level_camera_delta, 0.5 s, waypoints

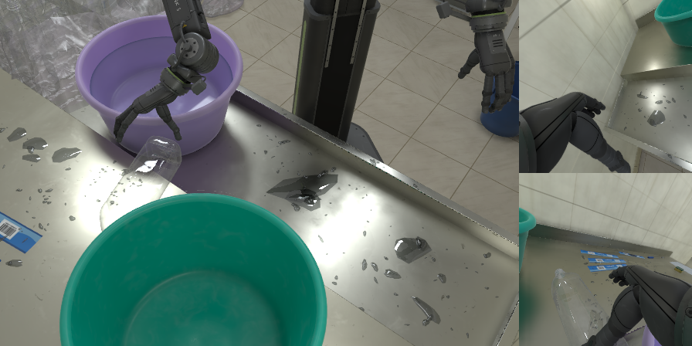R -197 806 750, -5 90 -43, -97 -14 -20, 81, tips 13 -20 98, 18 99 98, 3 100 100, -11 101 97, -24 97 79. L 442 672 775, 0 100 0, -26 0 96, 81, tips 13 10 103, 18 -89 104, 3 -90 105, -11 -90 102, -24 -88 86. Camera 951, 3 77 64, 100 -4 0

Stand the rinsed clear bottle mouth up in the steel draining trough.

R484513479520540484500t500500500i500500500m500500500r500500500l500500500 L500500500500500500500
